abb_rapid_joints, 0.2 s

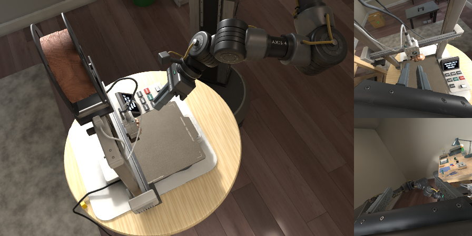R joints 93 52 -40 143 -44 -3 -35, 383 -82 621, 33 94 -7, 91 -34 -24, 110. L joints 69 28 -66 110 -60 -36 -104, 596 34 249, 55 -52 -65, -83 -42 -36, 19. Torso joints 826. Camera 990 288 1008, -42 -22 -88, -33 94 -7
T_ROB_R: MoveAbsJ [93.2,52.2,-40.2,143.3,-44.2,-3.3,-34.7], vmax, fine, tool0;
T_ROB_R: g_MoveTo 110.0;
T_ROB_L: MoveAbsJ [68.8,27.9,-66.4,109.7,-60.0,-35.9,-103.7], vmax, fine, tool0;
T_ROB_L: g_MoveTo 19.1;
Set_torso [826.3];

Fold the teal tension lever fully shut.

T_ROB_R: MoveAbsJ [93.0,52.4,-40.1,143.3,-44.1,-3.1,-34.9], vmax, fine, tool0;
T_ROB_L: MoveAbsJ [69.2,32.6,-64.8,119.9,-64.9,-38.4,-87.5], vmax, fine, tool0;
T_ROB_L: g_MoveTo 51.9;
